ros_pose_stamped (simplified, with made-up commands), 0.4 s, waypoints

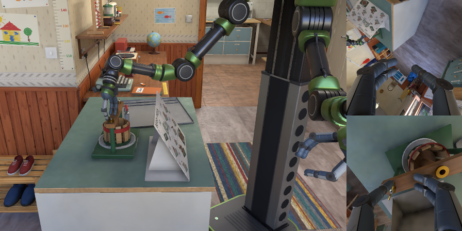R 726 -298 207, 0 0 -100, -73 -68 0, 42, tips 0 -31 146, 12 28 147, -12 28 146. L 569 628 392, 38 -66 -64, 30 75 -59, 30, tips 0 24 145, 12 -23 147, -12 -23 147. Base. Camera 1192 1013 790, -49 -78 -39, -85 52 2
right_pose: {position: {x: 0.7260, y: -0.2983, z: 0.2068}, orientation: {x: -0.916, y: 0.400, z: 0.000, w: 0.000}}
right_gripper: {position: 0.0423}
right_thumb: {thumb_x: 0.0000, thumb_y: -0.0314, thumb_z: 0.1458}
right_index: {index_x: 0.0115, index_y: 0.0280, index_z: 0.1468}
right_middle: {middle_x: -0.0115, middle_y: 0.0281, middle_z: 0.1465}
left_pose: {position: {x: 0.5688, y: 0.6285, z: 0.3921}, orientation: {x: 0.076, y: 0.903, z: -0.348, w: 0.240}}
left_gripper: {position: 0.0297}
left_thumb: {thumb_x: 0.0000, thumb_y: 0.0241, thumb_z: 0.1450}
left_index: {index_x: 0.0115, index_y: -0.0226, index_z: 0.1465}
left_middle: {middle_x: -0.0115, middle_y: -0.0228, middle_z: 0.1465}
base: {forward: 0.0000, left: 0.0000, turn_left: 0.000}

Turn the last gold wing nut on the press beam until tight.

right_pose: {position: {x: 0.7074, y: -0.3057, z: 0.2028}, orientation: {x: -0.916, y: 0.401, z: 0.000, w: -0.001}}
right_gripper: {position: 0.0295}
right_thumb: {thumb_x: 0.0000, thumb_y: -0.0254, thumb_z: 0.1448}
right_index: {index_x: 0.0115, index_y: 0.0281, index_z: 0.1467}
right_middle: {middle_x: -0.0115, middle_y: 0.0281, middle_z: 0.1464}
left_pose: {position: {x: 0.5685, y: 0.6285, z: 0.3922}, orientation: {x: 0.077, y: 0.904, z: -0.346, w: 0.239}}
left_gripper: {position: 0.0298}
left_thumb: {thumb_x: 0.0000, thumb_y: 0.0242, thumb_z: 0.1450}
left_index: {index_x: 0.0115, index_y: -0.0231, index_z: 0.1464}
left_middle: {middle_x: -0.0115, middle_y: -0.0225, middle_z: 0.1464}
base: {forward: -0.0005, left: -0.0006, turn_left: 0.000}
